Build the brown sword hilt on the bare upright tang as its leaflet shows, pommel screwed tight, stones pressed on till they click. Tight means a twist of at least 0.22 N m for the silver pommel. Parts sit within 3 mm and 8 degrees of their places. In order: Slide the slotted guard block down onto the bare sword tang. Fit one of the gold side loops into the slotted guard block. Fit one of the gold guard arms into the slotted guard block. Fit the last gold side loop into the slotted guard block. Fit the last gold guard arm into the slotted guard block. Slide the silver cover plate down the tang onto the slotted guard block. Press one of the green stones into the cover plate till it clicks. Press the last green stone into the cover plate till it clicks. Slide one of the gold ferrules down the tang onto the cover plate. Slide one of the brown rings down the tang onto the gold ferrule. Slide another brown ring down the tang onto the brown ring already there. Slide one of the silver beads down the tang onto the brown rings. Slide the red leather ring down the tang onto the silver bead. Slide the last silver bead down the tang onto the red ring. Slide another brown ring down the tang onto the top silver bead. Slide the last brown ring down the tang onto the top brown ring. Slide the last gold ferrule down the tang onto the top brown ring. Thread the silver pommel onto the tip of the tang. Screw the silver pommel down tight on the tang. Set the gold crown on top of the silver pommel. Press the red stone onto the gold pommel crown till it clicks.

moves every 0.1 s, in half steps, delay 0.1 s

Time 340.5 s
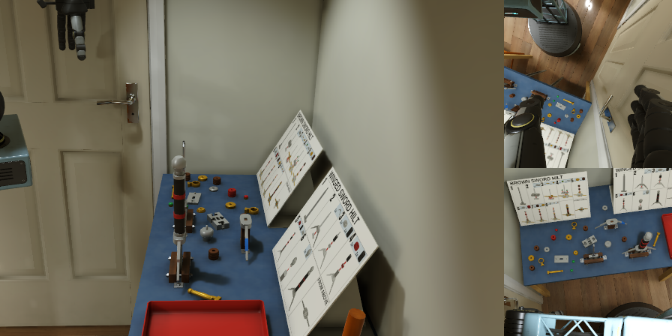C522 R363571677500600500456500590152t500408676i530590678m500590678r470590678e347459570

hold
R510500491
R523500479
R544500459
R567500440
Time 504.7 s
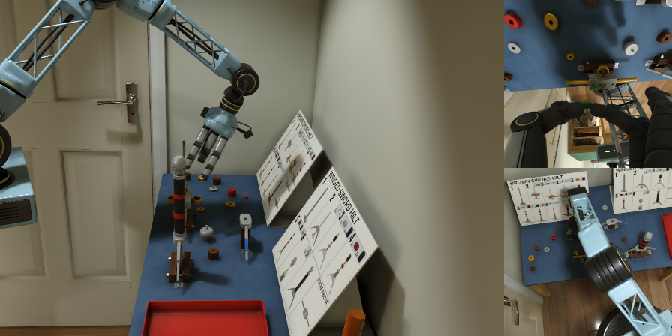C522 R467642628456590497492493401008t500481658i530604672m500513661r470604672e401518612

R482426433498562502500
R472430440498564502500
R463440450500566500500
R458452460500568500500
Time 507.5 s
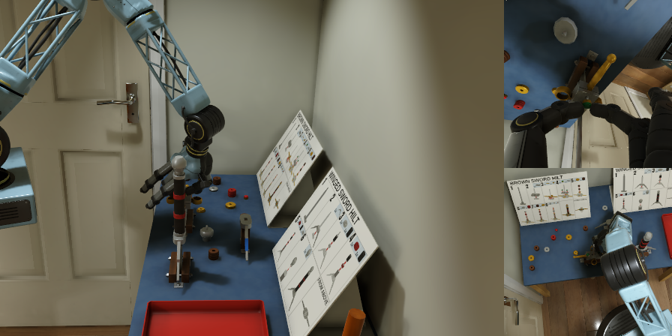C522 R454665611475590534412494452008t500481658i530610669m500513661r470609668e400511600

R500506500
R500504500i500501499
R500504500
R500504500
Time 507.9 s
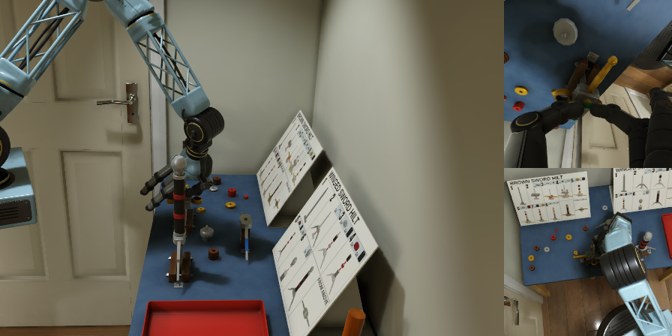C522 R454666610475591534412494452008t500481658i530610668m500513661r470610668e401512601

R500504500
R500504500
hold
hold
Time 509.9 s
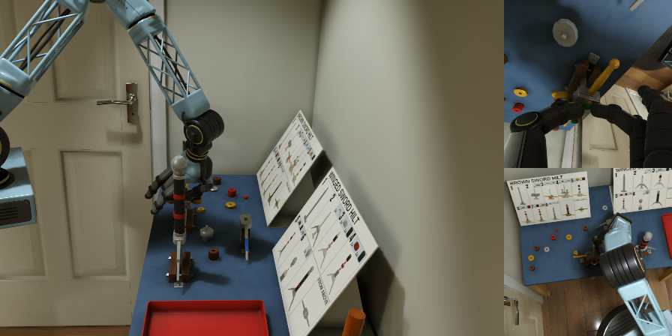C522 R455668611475591534412494452009t500482657i530595676m500514659r470595676e402513601

R500494500
R500488500
Rt500507497i500499500m500489495
R500494500t500505498m500492497r500499500
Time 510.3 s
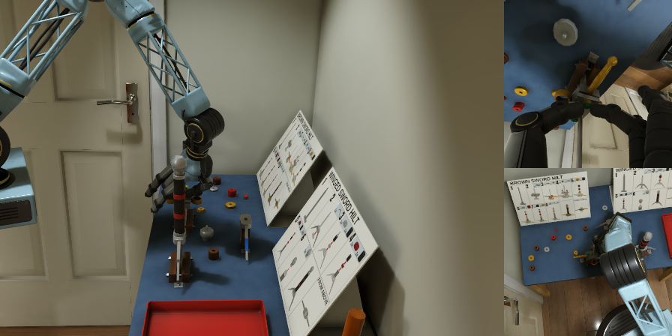C522 R455666611475591534412494452008t500482658i530595676m500513660r470595676e401512601

Rt500504498i500501500m500494497
Rr500501499
Ri500502499r500502499
R500506500i500501499r500503499
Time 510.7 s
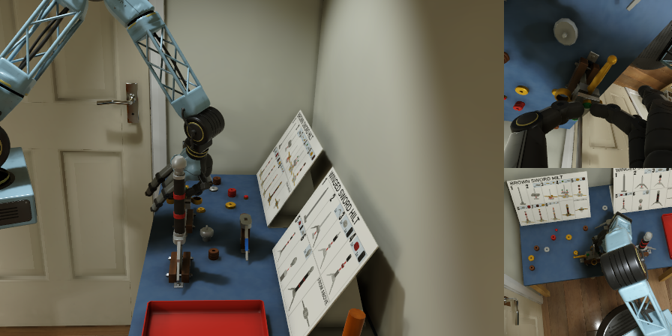C522 R455666611475591534412494452008t500482658i530596676m500513661r470595676e401512601

R500510500
hold
hold
hold
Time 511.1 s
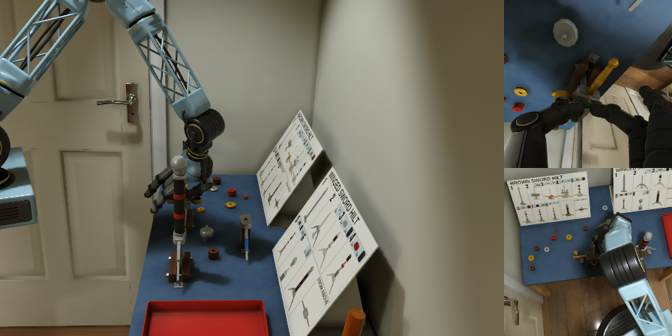C522 R455667610475591534412494452008t500482658i530596675m500513661r470598675e402512601

Rt500502499m500497498
Rt500500501m500499500
Rt500499500m500501500
hold
Rt500498500m500502500
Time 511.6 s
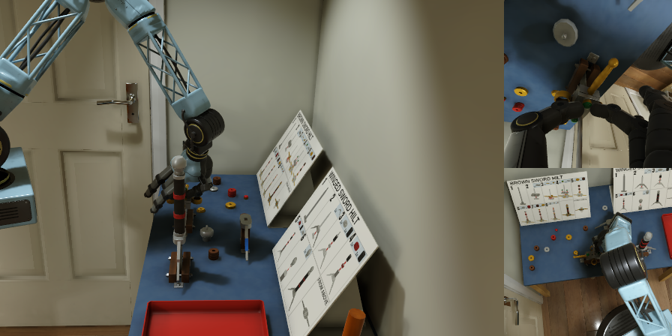C522 R455667611475591534412494452009t500482658i530597675m500513661r470597675e402512601

Rt500498500m500502500
Rt500495500i500502499m500506500r500502499
Rt500492500i500513493m500509500r500514492
Rt500494499i500520488m500508499r500517490
Rt500497499r500516490
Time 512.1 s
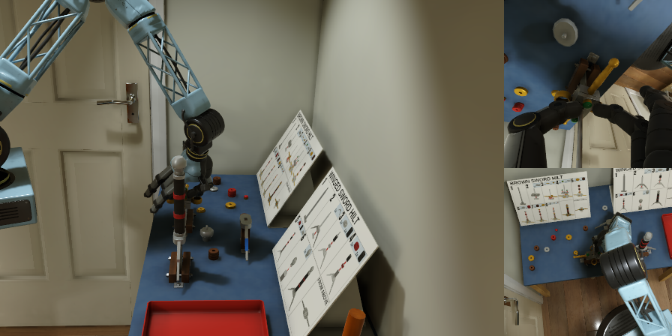C522 R455667611475591534412494452018t500477658i530599674m500519661r470600674e402512601

Ri500513491r500514490
Ri500509494r500511491
Ri500507495r500508493
Rt500500501i500505496r500504496
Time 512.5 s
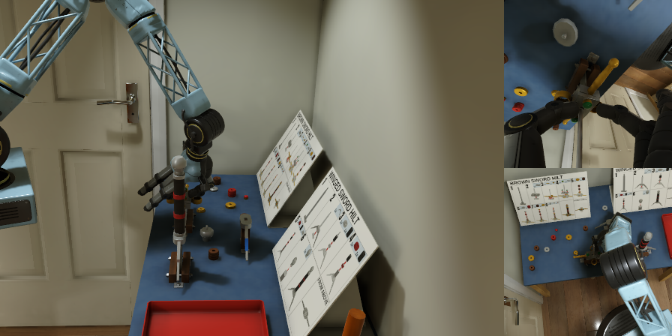C522 R455667611475591534412494452026t500474657i530619661m500524660r470620661e402512601

Ri500502498r500505496
Ri500503497r500503497
Ri500504496r500505496
R500494500t500496500m500504500r500502498
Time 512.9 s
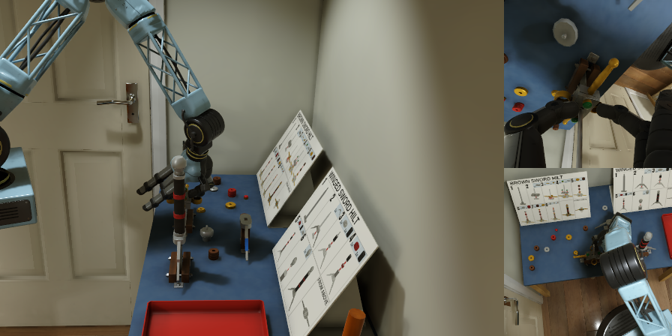C522 R455667611475591534412494452027t500474658i530621660m500524660r470623659e402512601

R500484500t500493500m500507500
R504476500t500492500i500503497m500508500
R514476501502498500500
R536480504504494502500t500496500
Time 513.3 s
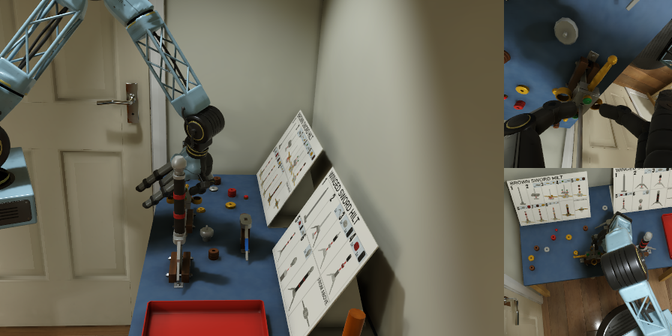C522 R455664611475591534412494452037t500469658i530621660m500529660r470625657e400511600

R565484508504492504500
R593488520504492506500i500503497
R616492535506490506500
R619498551508490506500e573576522
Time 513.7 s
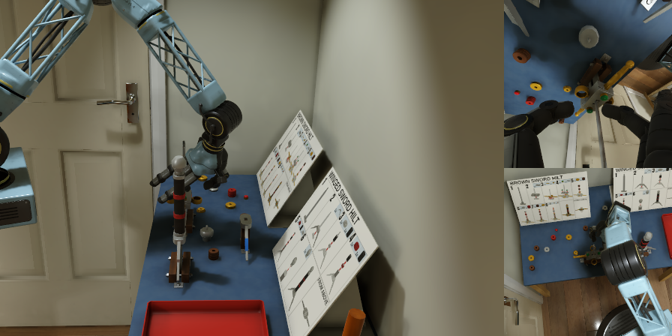C522 R467660613471589535415493448043t500466658i530620661m500532660r470625657e406516600

R606506566506490506500i500503497e568578526
R577514586504490504500e552572529
R550520601504490504500i500503497e536564532
R522524607504492502500i500503497e518552537
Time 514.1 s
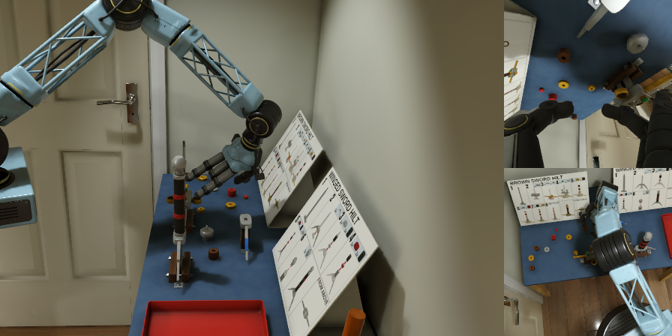C522 R489661626464586535420491441044t500465658i530619662m500532660r470625657e420531606

R498526604502494502500i500503497e504540542
R483526589502496500500i500503497
R480522567502496500500
R486522539i500505496
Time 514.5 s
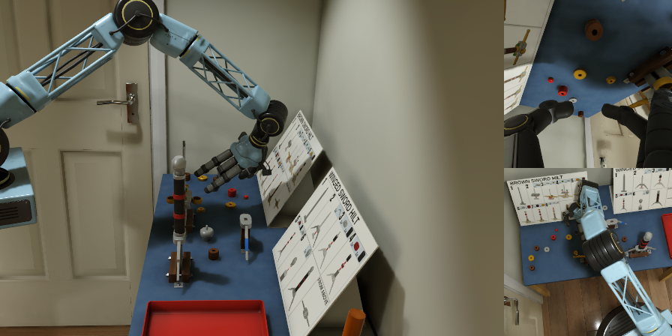C522 R490666647460585534423490437044t500465658i530616664m500532660r470625657e422541614

R493526518502500500500i500506495
R496542504
R498560498i500505496
R500564500i500505496
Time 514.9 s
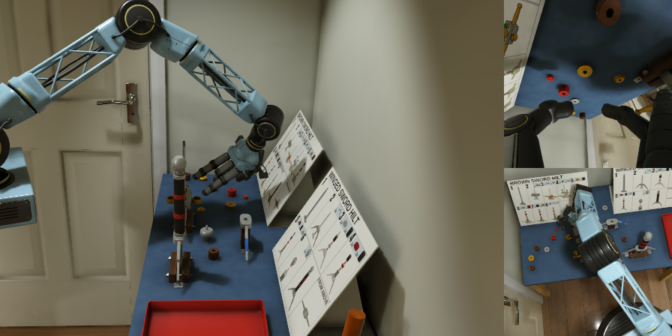C522 R488672652460585534424490436044t500465658i530619662m500532660r470625657e423544617

R500550500
R500530500i500503497
Ri500503497
hold
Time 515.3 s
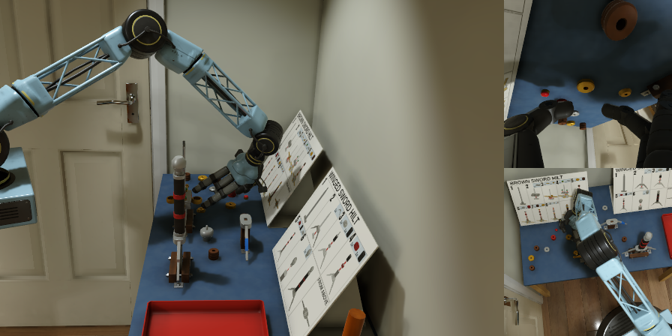C522 R488683652460585535424490436044t500465658i530622659m500532660r470625657e427550617

Ri500504496
hold
R500508500
R500520500
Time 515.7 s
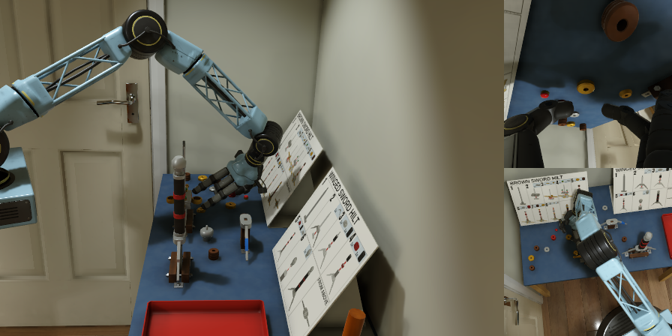C522 R488683652460585535424490436044t500465658i530622660m500532660r470625657e427550617

R498532500
R500534498
R500528498
R500524498
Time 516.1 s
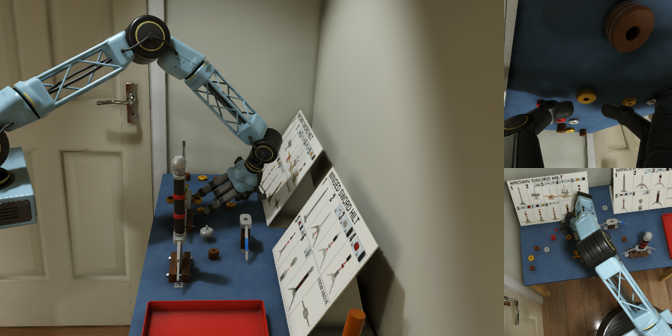C522 R488690652460585535424490436044t500465658i530622660m500532660r470625657e428554618

R500518500
R500512500
R500506500
hold
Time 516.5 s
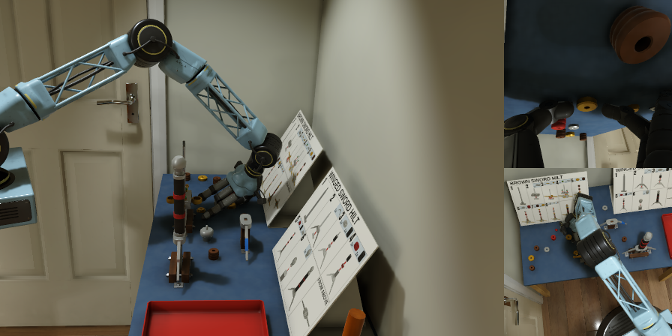C522 R488693652460585535424491436043t500465658i530622660m500532660r470625657e429556618

hold
R500506498498500502500t500504501i500503497m500497500
Rt500506500m500495500
hold
Rm500495500
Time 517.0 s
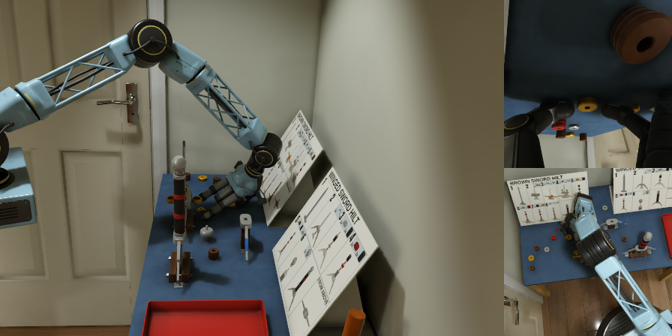C522 R488693652460585534424491435041t500466657i530622660m500531660r470625657e430557618

Rt500503501m500495500
Rm500495500
Rt500502501m500495500
Rt500498501m500499500
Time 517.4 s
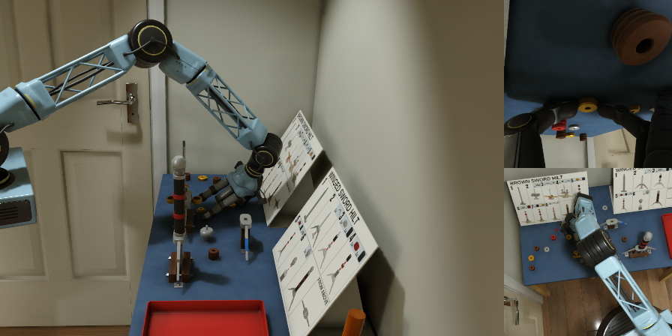C522 R488693652460585534424490436030t500471657i530621660m500525660r470625657e430557618

Rt500500499i500502498m500497499r500498502
Rt500501499i500499501m500496498r500493506
R498504500i500496503
Rt500503500i500495504m500495499r500493506
R498500500i500494505m500496499r500492506
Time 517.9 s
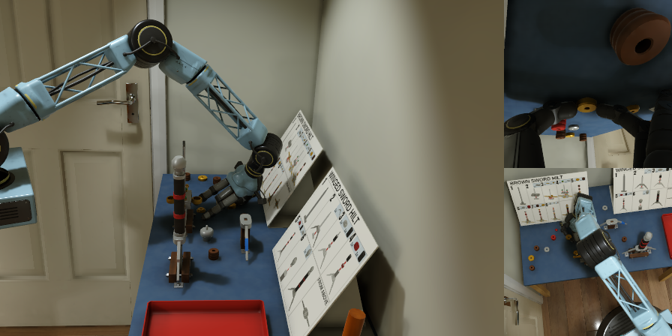C522 R488693652460585534424490436029t500471657i530621661m500523659r470620661e430557618

R498496500t500504500i500492506r500492506
R498486500i500493505m500496499r500494504e492492504
R500476500t500504499i500495503m500495498r500495503
R506466502t500504499i500494504m500494498r500494503
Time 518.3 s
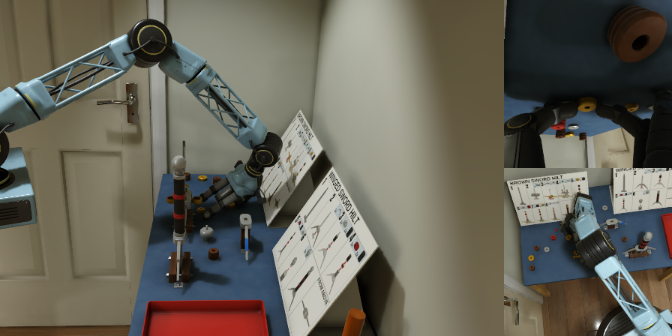C522 R488692652459585534424489436027t500472658i530614666m500522660r470612667e429556619

R518458501t500503499i500493504m500495498r500494504
R532442500m500496499r500496502
R546420499502500500500t500502499i500497501r500501500
R550396493i500502499r500503498
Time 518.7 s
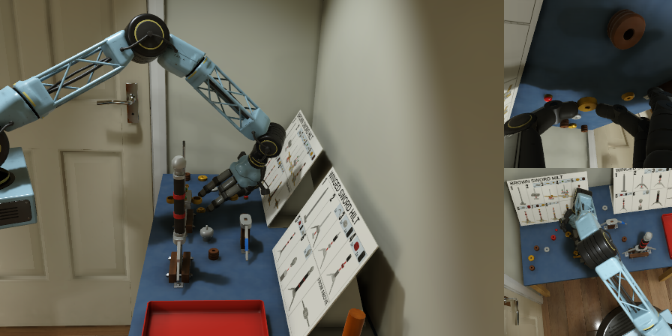C522 R491683652460585534424490436027t500472658i530607670m500523660r470606671e428553617

R545380485m500496498
R527374476e484452475
R504370470t500503499m500495498e473438476
R480374461i500498501r500498501e460424472
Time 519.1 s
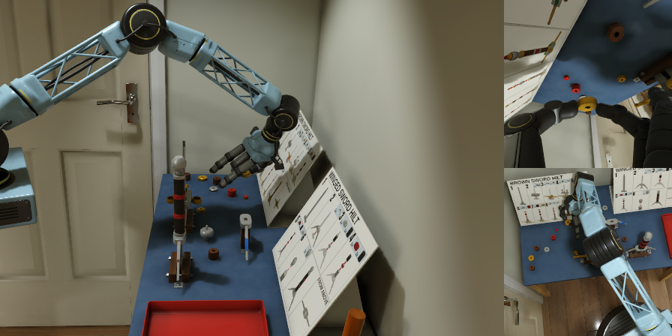C522 R500662650460585535424491436027t500472658i530609669m500523661r470608670e426544612

R457380452i500496502m500494497r500496502e448412469
R437394448502498502500t500504499i500495503r500494503e436406468
R419406445500498502500i500493504m500493497r500492504
R408420441i500492504r500492504
